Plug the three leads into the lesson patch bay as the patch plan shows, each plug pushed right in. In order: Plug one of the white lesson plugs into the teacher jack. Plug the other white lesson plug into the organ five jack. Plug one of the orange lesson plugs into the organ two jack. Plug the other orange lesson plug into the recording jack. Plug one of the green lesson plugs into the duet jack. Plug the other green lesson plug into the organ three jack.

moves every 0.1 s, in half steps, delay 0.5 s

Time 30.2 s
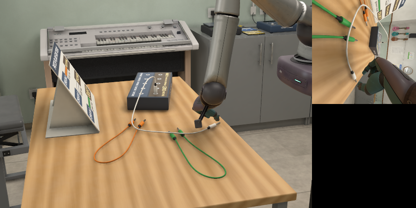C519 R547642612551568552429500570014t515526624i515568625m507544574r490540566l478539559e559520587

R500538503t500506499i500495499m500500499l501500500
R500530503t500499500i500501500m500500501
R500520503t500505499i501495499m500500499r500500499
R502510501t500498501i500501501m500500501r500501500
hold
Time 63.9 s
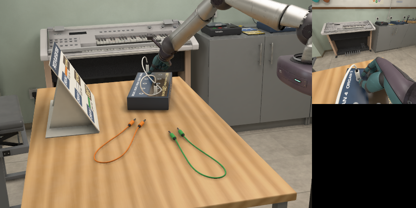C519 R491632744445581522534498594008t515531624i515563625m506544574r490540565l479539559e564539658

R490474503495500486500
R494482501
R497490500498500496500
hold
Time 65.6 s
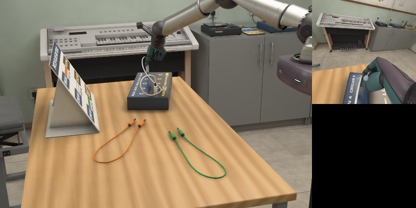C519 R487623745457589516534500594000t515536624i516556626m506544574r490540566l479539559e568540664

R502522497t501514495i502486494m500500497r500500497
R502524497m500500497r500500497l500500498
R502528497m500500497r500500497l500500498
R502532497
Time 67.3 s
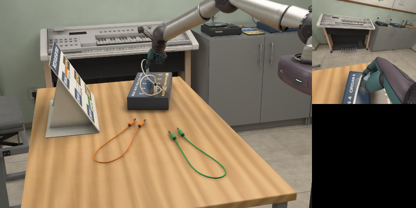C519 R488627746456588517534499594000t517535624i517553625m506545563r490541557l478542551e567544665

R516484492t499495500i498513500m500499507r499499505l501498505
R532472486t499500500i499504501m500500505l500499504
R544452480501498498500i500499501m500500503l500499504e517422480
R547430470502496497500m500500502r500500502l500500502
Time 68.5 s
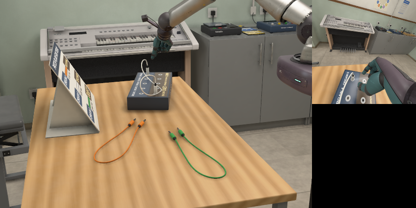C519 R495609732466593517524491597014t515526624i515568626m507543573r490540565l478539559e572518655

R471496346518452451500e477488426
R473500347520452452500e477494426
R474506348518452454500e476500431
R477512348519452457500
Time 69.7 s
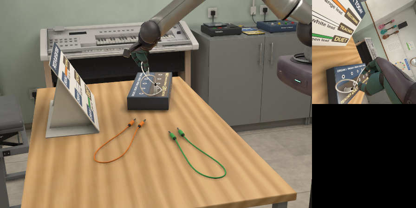C519 R484607656522585547432479570014t515526624i515568625m507543574r490540566l478539559e562511618

R504586424508472479500
R505580442506478485500
R503570462504484491500
R502560480
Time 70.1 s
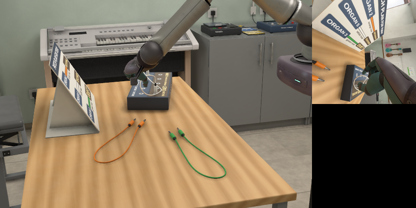C519 R482620633525574562412491547014t515526624i515568625m507543574r490540566l478539559e556519607

R502548494500496497500
R503536500
R502524501500500500500
R502514501
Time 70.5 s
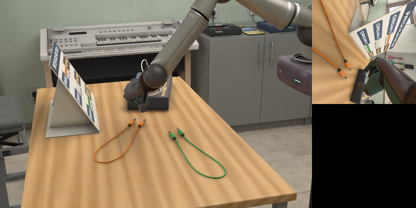C519 R483634622523568569406499533014t515526624i515568625m507543574r490540566l478539559e552529601

R502506501
hold
hold
hold
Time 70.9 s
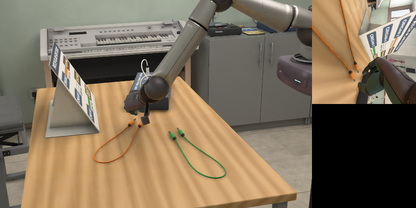C519 R483641621523568570405500531014t515526624i515568625m507543574r490540566l478539559e550535600

hold
hold
R500500503
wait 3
R500512503t500503500i500497500
R500524503t500504499i500495499r500500499
R502536501t500502500i500498500
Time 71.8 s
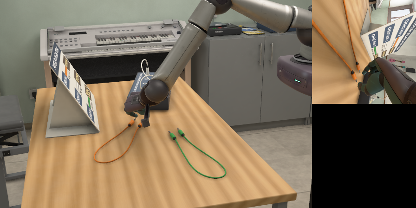C519 R482642621523568570405500531014t515526624i515568625m507543574r490540566l478539559e549536600

R500536500497500500500t501505499i501494499m500501499
R503530500t500500501i500501501m500501500
R500518500t500504500i500495499l501500499
R502510501500500500500t499498501i499503500r500500501l501500500
Rt500498500
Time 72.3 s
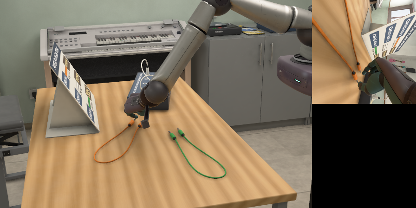C519 R482645621523568570405500531010t515529624i515564625m507543574r490540566l478539559e549538600

hold
Rt501498500
Ri500503501
Rt501504501i500498501
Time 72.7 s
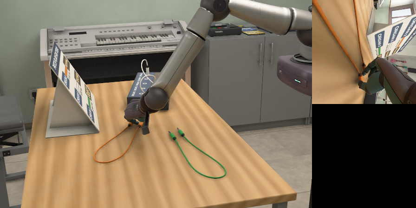C519 R482650621523569569405500531006t515531624i515561625m507544574r490540566l479539559e548542599

Ri500497500
Rt501505500i501495500
Rt501507500i501494500
Rt501507499i501494500
Rt500502499i500496499
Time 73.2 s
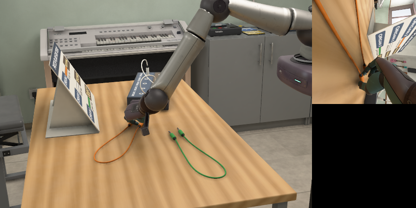C519 R482650621523568569405500531009t515529624i515564625m507544574r490540566l479539559e548542599

Rt502514495i503485494m500499499r500500498l500500499
Rt503527488i505472487m500500497r500500497l500500497
Rt505535482i508464480r500500497
R506500499m500500497r500500497l501500497
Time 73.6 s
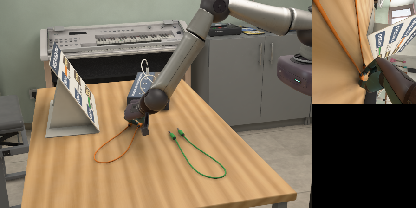C519 R482650621523568569405500531003t515534625i515561626m507544574r490540566l479539559e548542599

R506494499m500500497r500500497
R504478501t505533483m500500497r500500497l501501498
R502460504499500502500t504530486i507468483m500500497r500500497l500500498
R498436513497502510500t503522491i505475489m500500497l500500498e515450503
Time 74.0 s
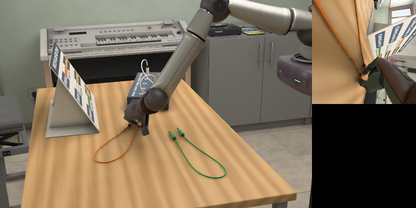C519 R482649621523568570405500531000t515537624i516559626m507544572r490540564l479539557e548542599

R493416527496506519500t502515495i503482493m500500497r500501497l500500498e523432509
R489398549490510535500m500500497l500501498
R487388569485514548500m500500497
R486388584479514556500r499501498l500501499
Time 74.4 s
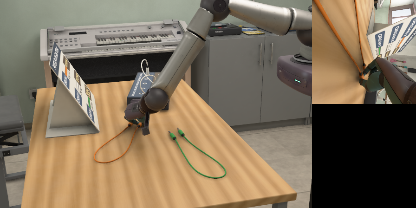C519 R482648621523568569405500531000t515537624i516559626m507544569r490540561l479540555e548539600

R487396587477514560500
R490404589472514559500
R493412589469514559500t502517494i503483494m500501499r500502499l500501499
R496420591466514557500
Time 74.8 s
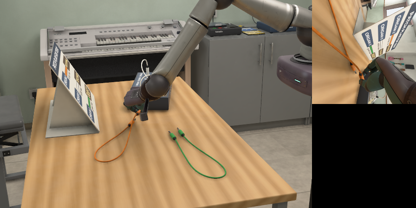C519 R480634626516574566407488535001t515536624i516559625m507544565r490541557l479540552e553525603

R499428590463514555500
R503440591460514552500
R506450591455514549500
R510466591452516546500
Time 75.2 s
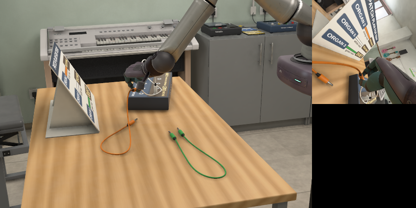C519 R477616641493584554419463546001t515536624i516559625m507544563r490542556l478541551e561512610

R515476592447516543500
R519488593445518539500
R522496592443518535500
R525508592443522531500
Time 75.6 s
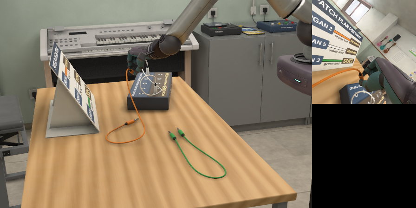C519 R476605655468588536438452562001t515536624i516559626m507545562r490543555l478542550e569504620

R526520590442524525500
R529536583444524519500
R528550574448524514500
R527564559456522510500
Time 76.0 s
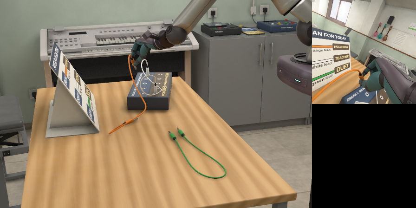C519 R477601670449585513456461581001t515536624i516559626m507545562r490543555l478542550e575502634

R522570545468518507500
R516568526480512503500
R508558513489506502500e498544543
R505546504
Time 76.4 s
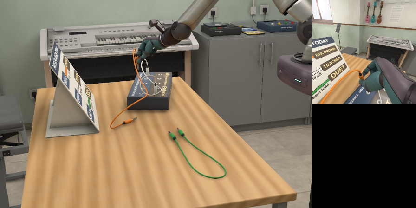C519 R481605685438578493472486595001t515536624i516559626m507545562r490543555l478542550e580506650

R503534500
R503522500
R502514497
hold
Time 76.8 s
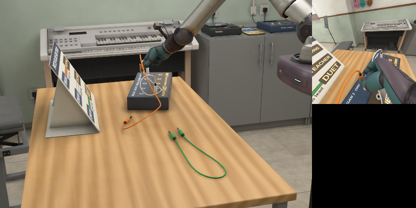C519 R484617692434574486482503598001t515536624i516559626m507545562r490543555l478542550e580514659

hold
hold
hold
hold
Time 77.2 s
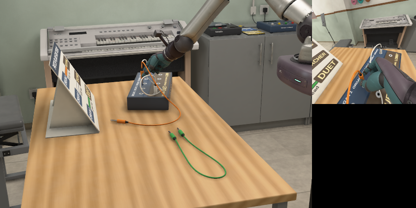C519 R484623692434573485483505598001t515536624i516559626m507545562r490543555l478542550e580518663

hold
R502498497
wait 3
R505498496502500501500
R506500495504500501500
R505502494
R504506495
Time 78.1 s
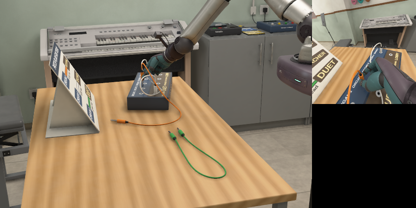C519 R484624692434573485483505598001t515536624i516559626m507545562r490543555l478542550e580518663

R502510497502500501500
R504512498
R503512500
R503510500t504517494
R501510498
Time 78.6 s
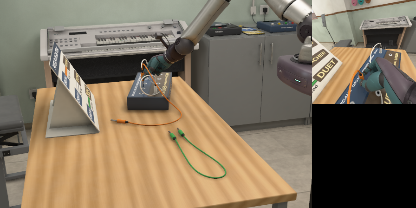C519 R484624692434573486483503598001t515536624i516559626m507545562r490543555l478542550e580519663

hold
hold
hold
R504502498
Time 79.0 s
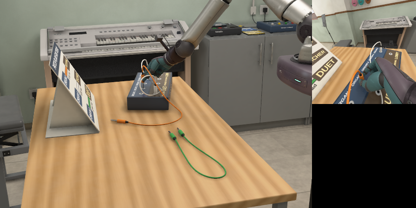C519 R485627692433573487482502598001t515536624i516559626m507545562r490543555l478542550e579521664

R504506498
R503512500
R501514498
R501518498t502521492i503480492
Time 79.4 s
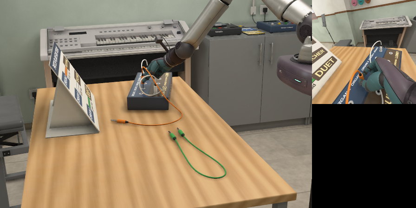C519 R484628692433573487483502598001t515536624i516559626m507545562r490543555l478542550e579521665

R502520497t503524490i504477490
R502520497t503528488i505474487
R502522497t504530486i506471485
R502526497t504534483i507468482
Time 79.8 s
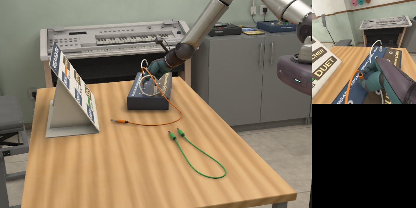C519 R484629692433573487483502598001t516535625i516558626m507545562r490543555l478542550e579523665

R502528497t504535482i507467482
R504528495i507467482
R504526495t503535482
R502522494498500499500
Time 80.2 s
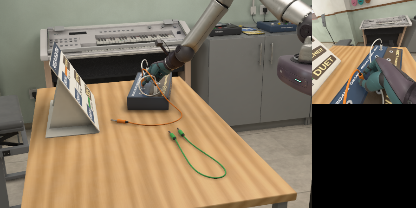C519 R484631692433573487483502598001t517536624i516558625m507545562r490543555l478542550e578525666

R501522496
hold
hold
R501516496
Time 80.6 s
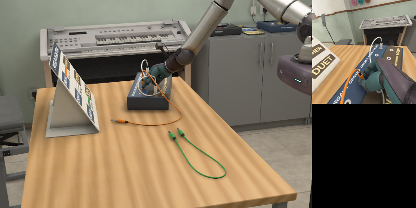C519 R485634692432573487483501598000t517536624i516558625m507545562r490543555l478542550e578527667

R501510496t501526488i505476488m499500502r500499502l500499501
R501504496t499506497i501494497m499498506r500498506l501499503
R502500494t498492500i499508500m500497508r500498509l501498508
R502498494t498490500i499510500m500499508l500498505
R505494496t498490501i499510501r500499505l500499502
R518486503t499495501i500505501m500501503r500500502l500500502
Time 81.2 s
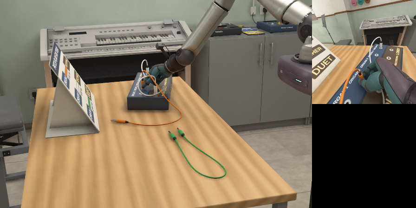C519 R485634692432572487483501598000t517536624i516557625m507545563r490543555l478542550e578527668

R534476507t500499500i500501500r500500501
R545452506503498500500t500501500i500498500m500500501
R546426501508492499500l501500501
R529410487524476495500
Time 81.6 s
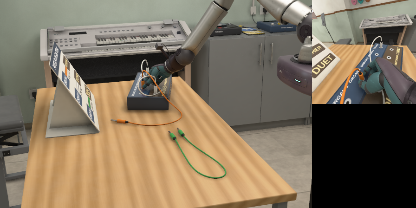C519 R484634691433573486482502598011t516528624i515566625m506543572r490541564l478539557e578526667

R509408470536462491500
R489420457547454490500e519448467
R478434452550450489500
R473450448550450489500
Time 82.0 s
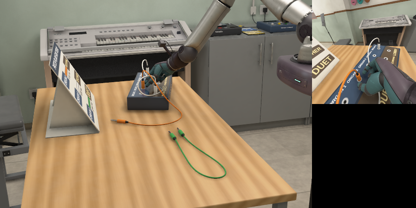C519 R490629693433573487482501598015t515526625i515568625m507543574r490541566l478539559e583519667

R470458446550448489500
R469468443550448489500
R468476445551450490500
R468482442550450492500
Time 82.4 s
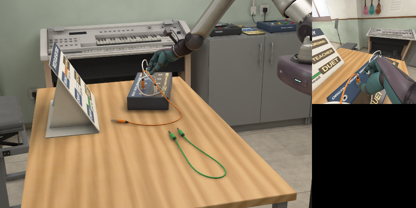C519 R491614688440579489461483591014t515526625i515567626m506543574r490541566l479539559e587509661

R469486441550450492500
R469492438550448492500
R470498439550448492500
R470504436549448494500
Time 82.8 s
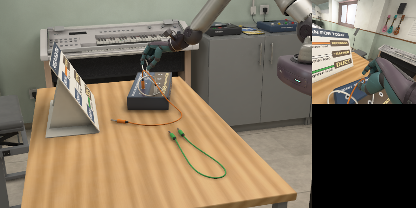C519 R486608679448585497435462566014t515526625i515567626m506543574r490541566l479539559e586506657

R471506437549448494500
R473512436549448494500
R474518437549448494500
R475526435548448495500
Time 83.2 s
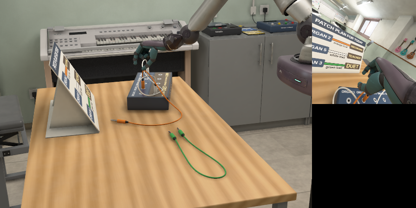C519 R480606669452587508418452529014t515526625i515567626m506543574r490541566l479539559e583506653

R476532434548446495500
R478540435548446495500
R479546433548446495500
R481552434547446497500e464542501
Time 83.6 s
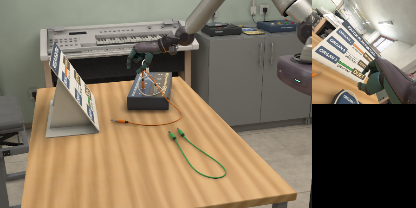C519 R475608659451585519413453488014t515526625i515567626m506543574r490541566l479539559e579508651

R483556435544446497500e464544501
R485560439543448499500e464548499
R485562445540450499500
R489564450534456500500
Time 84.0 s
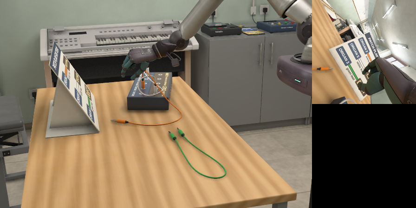C519 R470613648447580527422465448014t515526625i515567626m506543574r490541566l479539559e573513650

R494564461527464500500
R496562472520476500500
R499558484512486501500
R501550491
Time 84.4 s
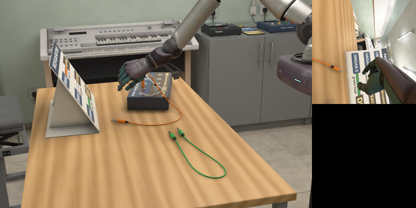C519 R466623637439573530443485420014t515526625i515567626m506543574r490541566l479539559e567520649

R501538498
R503524500
R501514498500500500500
hold
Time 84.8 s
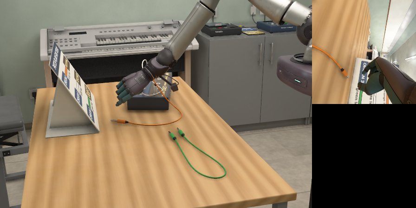C519 R464634631433569528460499408014t515526625i515567626m506543574r490541566l479539559e561528647

hold
hold
R503508500500498500500t500502500i500499500
R503518500t500506499i500494499r500500499
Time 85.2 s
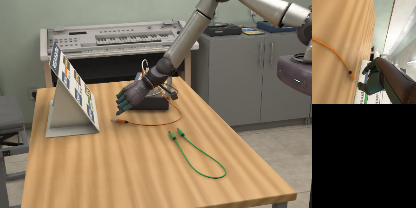C519 R464641630432568528462500408014t515526625i515567626m506543574r490541566l479539559e559532647

R504528501500496500500t500501500i500499500r500499500
R503530500t501507498i501494498m500500499r500500499
R503528500t500499500i500501500m500500501r500500501
R503526500m500500501
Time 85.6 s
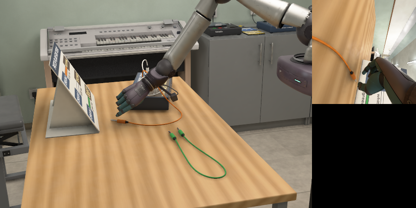C519 R464642630432568528462500408014t515526625i515567626m506543574r490541566l479539559e559533647

R503520500
R503514500
hold
R502502501501500498500
